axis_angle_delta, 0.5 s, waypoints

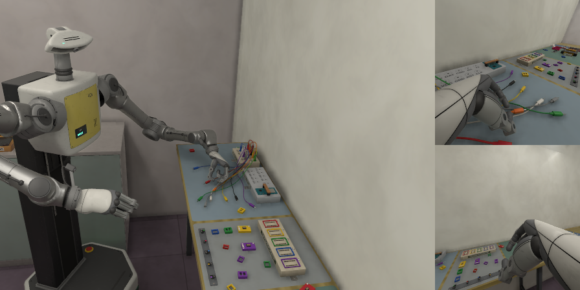R 537 -419 280, 43 60 -67, 90 -22 38, 8, tips 17 33 122, 19 68 124, 7 46 80, -11 44 71. L 641 216 29, -7 -61 -79, -100 9 2, 2, tips 17 -37 121, 19 -63 122, 6 -47 79, -11 -43 70. Base. Camera 967 -1196 901, -21 88 -42, 97 25 5

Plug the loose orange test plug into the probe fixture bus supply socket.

right position: 0.0 0.0 0.0; gripper: 0.8; thumb: 0.0 0.0 0.1; middle: 0.0 0.0 0.0; ring: 0.0 0.0 0.0
left position: 0.5 -3.4 -1.6; rotation: 0.20 0.43 -0.88 2.3; gripper: 0.4; thumb: -0.1 0.1 0.1; index: -0.1 -0.3 0.2; middle: 0.0 0.0 0.2; ring: 0.0 0.0 0.1
base: 0.0 0.0 0.0
